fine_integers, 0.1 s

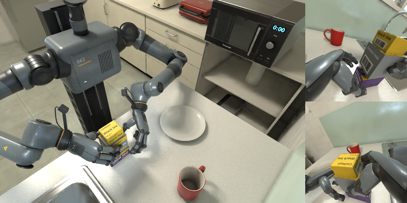R 483 -181 109, 1 78 -63, 100 0 1, 56, tips 17 8 124, 27 81 125, 6 81 124, -16 81 121. L 483 -121 41, 0 -82 -58, -100 0 0, 73, tips 17 -2 123, 28 -91 125, 6 -91 125, -13 -40 66. Camera 832 -328 682, -50 49 -72, 69 72 1
48291,-18078,10876,-16894,-16935,-8144,5640,1664,779,12385,2662,8053,12469,560,8086,12440,-1561,8071,12124,48316,-12099,4111,16445,-16501,8492,7260,1692,-224,12344,2762,-9124,12497,560,-9144,12455,-1310,-4009,6628

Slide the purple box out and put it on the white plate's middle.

48257,-18174,10973,-16884,-16942,-8143,4191,1776,2348,12294,2568,7127,12388,560,7587,12366,-1568,7849,12025,48326,-13770,3097,16468,-16483,8519,7254,1619,-213,12343,2772,-9125,12498,560,-9176,12454,-1289,-4011,6707
